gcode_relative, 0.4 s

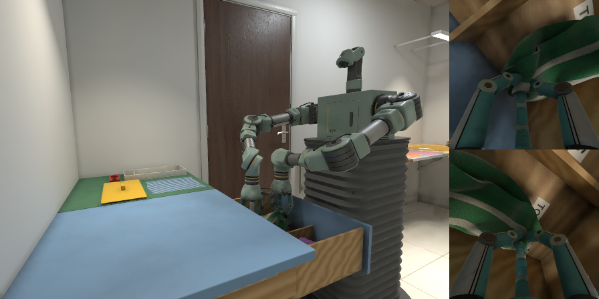R 539 -73 711, 2 0 -100, 100 0 2, 8, tips 0 -11 144, 6 8 143, -15 1 145. L 390 -71 711, 3 0 -100, 100 1 3, 12, tips 0 14 144, 18 -1 145, -4 -9 142. Base. Camera 1032 701 1104, -43 -89 -11, -90 44 -2

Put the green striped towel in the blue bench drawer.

T1 G91 G1 X15.2 Y-0.4 Z-44.3 A0.0 B0.0 C0.0 S5.5
T2 G91 G1 X-15.2 Y0.1 Z-44.1 A-0.1 B-0.1 C0.1 S0.0
